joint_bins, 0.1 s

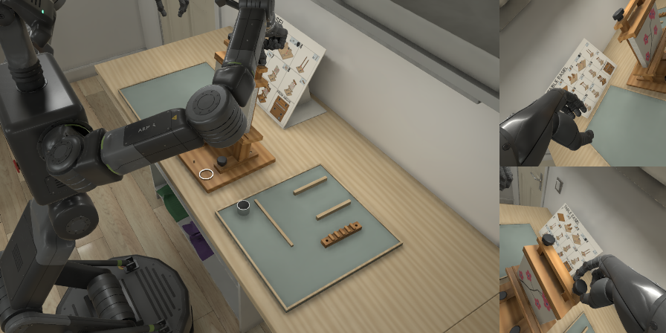R joints 118 33 -92 76 105 -70 17, 556 -105 1236, -7 9 -99, 86 52 -1, 4, tips 0 34 124, 31 61 125, 6 45 69, -10 42 62, -22 40 55. L joints 116 66 -91 90 103 -75 -4, 497 344 1191, 0 0 -100, -87 50 0, 37, tips 15 -21 124, 21 -73 125, 4 -73 125, -12 -73 122, -27 -75 109. Torso joints 327. Base. Camera -40 -1010 1887, 37 61 -70, 85 -53 0

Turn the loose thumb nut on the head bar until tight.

128 128 128 128 128 128 128 0 129 128 128 127 129 128 128 128 128 128 128 128 128 128 128 128 128 128 128 128 128 128 98 128 128 128 128 128 128 128 128 128 128 128 128 128 128 128 128 128 128 128
